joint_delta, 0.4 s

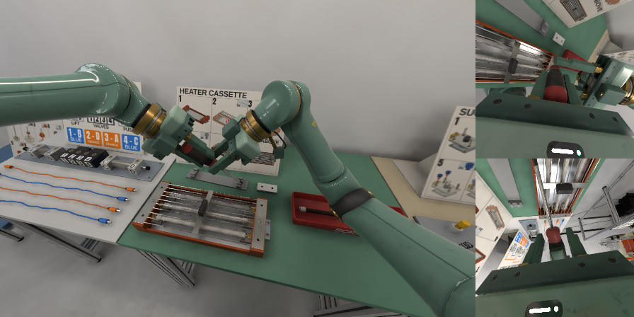R joints 61 14 -33 111 -145 118 123, 462 9 198, 3 71 -70, -100 5 0, 44. L joints 120 40 -105 108 143 -56 68, 463 33 213, -3 -66 -75, -4 -75 66, 29. Torso joints 281. Base. Head -8 43. Camera 172 -11 472, 73 -10 -68, -13 -99 0

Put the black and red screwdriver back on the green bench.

R498498498499497497501473 L500500500500500500499471 B500500500 E501500
